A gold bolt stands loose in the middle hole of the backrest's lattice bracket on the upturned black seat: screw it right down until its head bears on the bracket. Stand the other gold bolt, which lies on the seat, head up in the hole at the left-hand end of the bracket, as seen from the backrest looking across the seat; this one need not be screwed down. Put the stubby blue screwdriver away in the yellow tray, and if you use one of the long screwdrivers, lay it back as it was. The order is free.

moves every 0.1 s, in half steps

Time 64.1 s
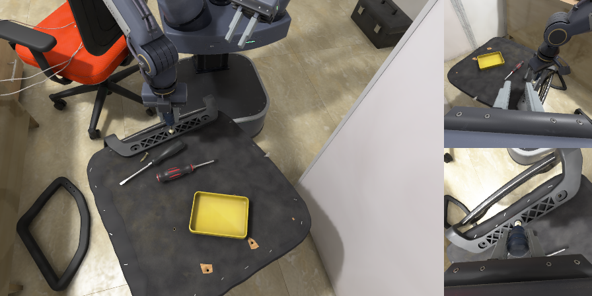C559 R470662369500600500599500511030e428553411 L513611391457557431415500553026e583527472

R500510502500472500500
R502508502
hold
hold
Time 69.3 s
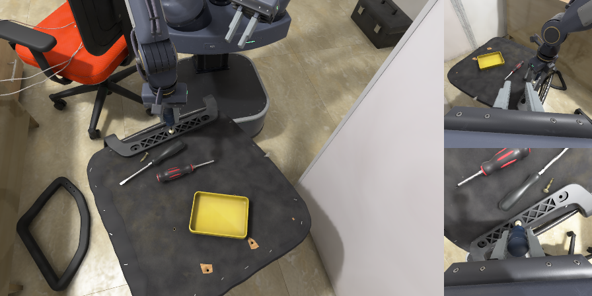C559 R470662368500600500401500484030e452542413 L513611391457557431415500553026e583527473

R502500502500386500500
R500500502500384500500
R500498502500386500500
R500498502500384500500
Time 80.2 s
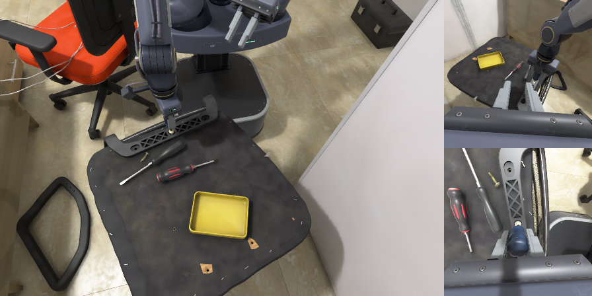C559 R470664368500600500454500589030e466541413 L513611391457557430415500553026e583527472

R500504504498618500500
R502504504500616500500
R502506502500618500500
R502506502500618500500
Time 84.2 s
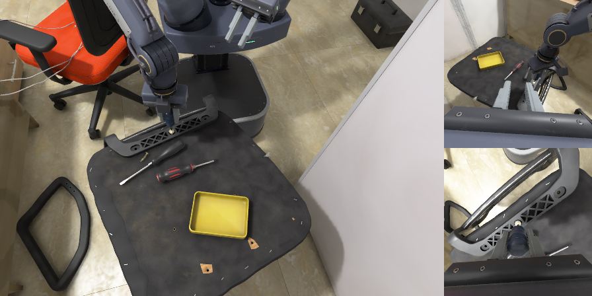C559 R470663369500600500600500505030e429553411 L513611391457558431415500553026e583527473

R500510502500474500500
R500508502
hold
hold
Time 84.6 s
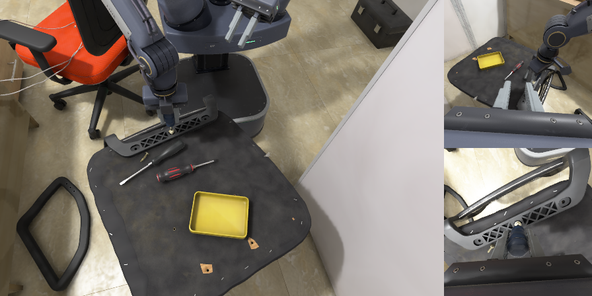C559 R470664369500600500599500516030e428554410 L513611391457557430415500553026e583527472

R500506502500548500500
R502506502500594500500
R502506500500614500500
R502506500500618500500
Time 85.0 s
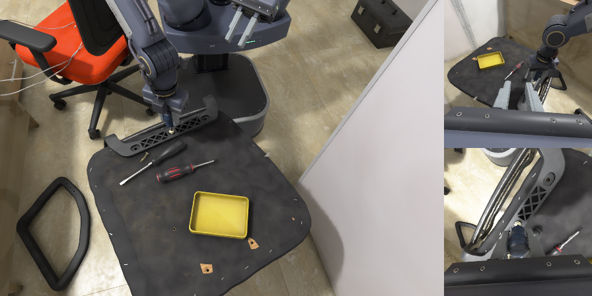C559 R470664369500600500589501455030e432552410 L513611391457557430415500553026e583527472

R500506502498616500500
R500506502498618500500
R500504502500616500500
R500504500500618500500
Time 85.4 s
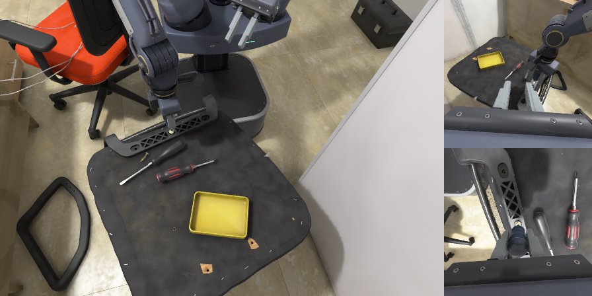C559 R470664368500600500526500404030e438548411 L513611391457558431415500553026e583527472

R500504502500618500500
R500504502500618500500
R500504502500616500500
R500504502500618500500
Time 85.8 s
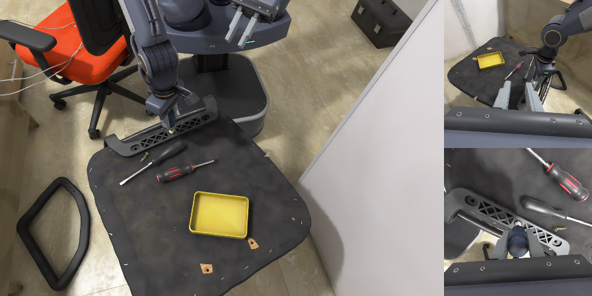C559 R470664368500600500446499416030e444545412 L513611391457557430415500553026e583527472

R500504502500620500500
R500504502500618498500
R500504502500618498500
R500504502500616500500
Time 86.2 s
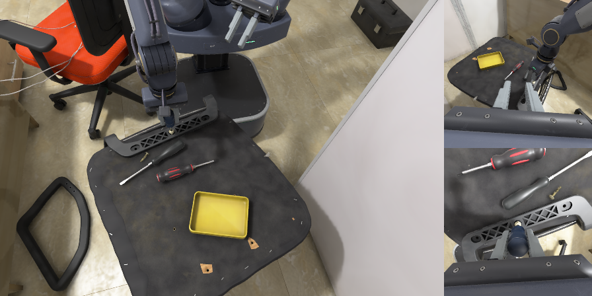C559 R470664368500600500401500485030e452543412 L513611391457557430415500553026e583527472

R500504502500614500500
R500504502500616500500
R500504502500618500500
R500504504500618500500
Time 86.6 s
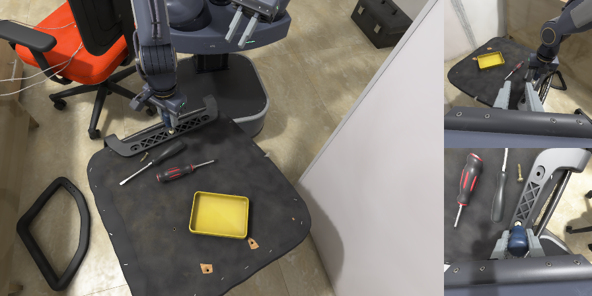C559 R470664368499600500422499563030e460542413 L513611391457557430415500553026e583527472

R502504504498618500500
R502504504498618500500
R502504502500618498500
R500506502500616498500
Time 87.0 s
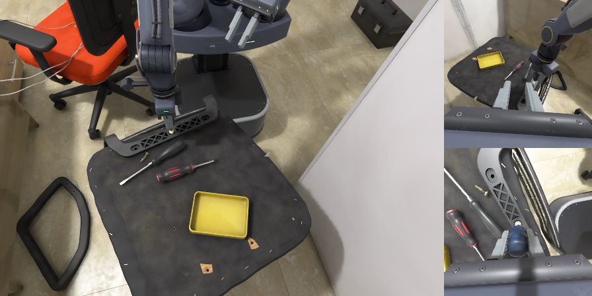C559 R470664369500600500495500600030e469541414 L513611391457557430415500553026e583527472

R500506502500616500500e540506499
R502506502500618500500
R502506502500618500500
R502506502500618500500
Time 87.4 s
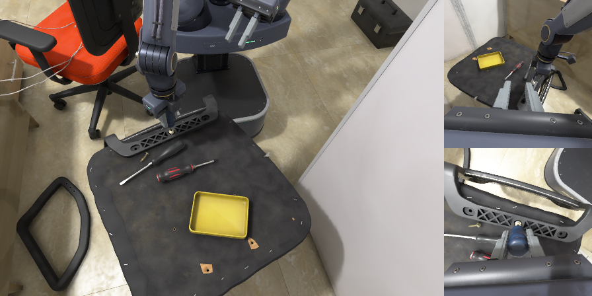C559 R470664369500600500571500571030e478542414 L513611391457557430415500553026e583527472

R502506502500616500500
R502504502500610500500
R502498502500572500500
R500492502500520500500
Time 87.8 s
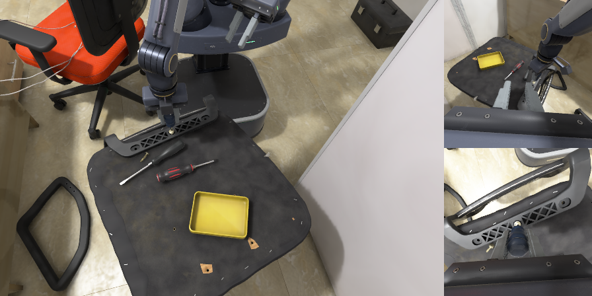C559 R470664369500600500598500517030e488545415 L513611391457558431415500553026e583527472

R498492502498460500500
R500494502498414500500
R500496500500392500500
R498498500500386500500
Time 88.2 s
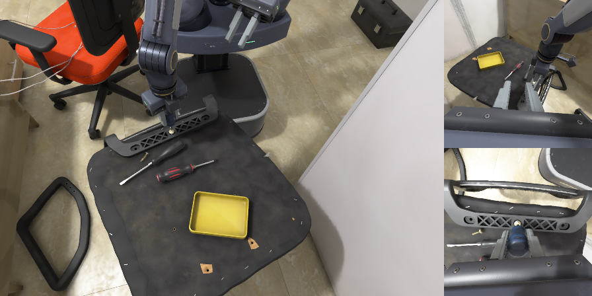C559 R470663369500600500577500564030e481542415 L513611391457557431415500553026e583527473

R498498500500386500500
R500498500500386500500
R500498500500386500500
R500498500500386500500
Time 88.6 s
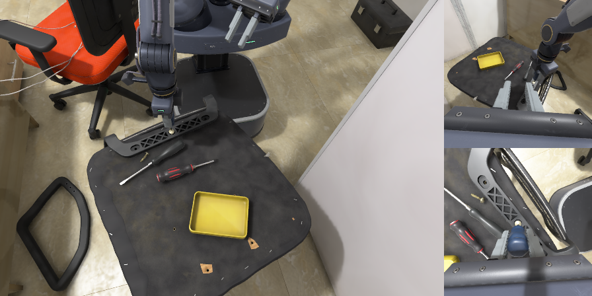C559 R470663369500600500493500600030e471541414 L513611391457557431415500553026e583527473

R500498500500386500500
R502498500500386500500
R502498502500388500500
R500498502500386500500
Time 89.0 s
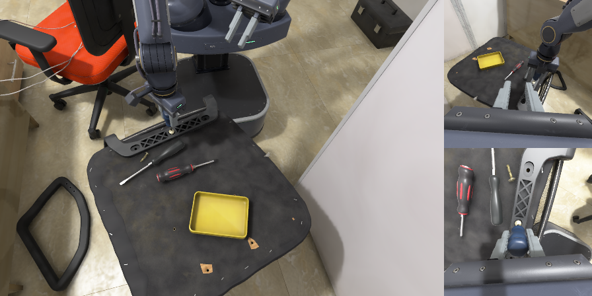C559 R470663368500600500422500562030e462541414 L513611391457557431415500553026e583527473

R500500502500388500500
R500498500500386500500
R502498500500386500500
R502498500500388500500
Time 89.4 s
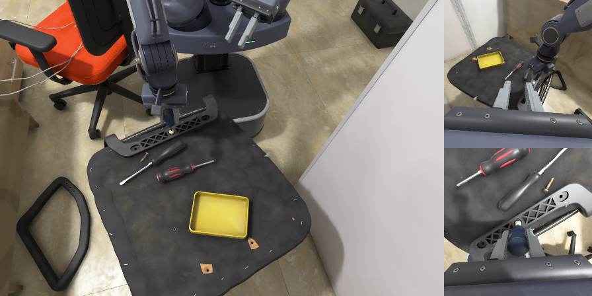C559 R470663368500600500400500494030e454542413 L513611391457557431415500553026e583527473

R502500502500384500500
R502498502500386500500
R500498502500384500500
R500498502500384500500
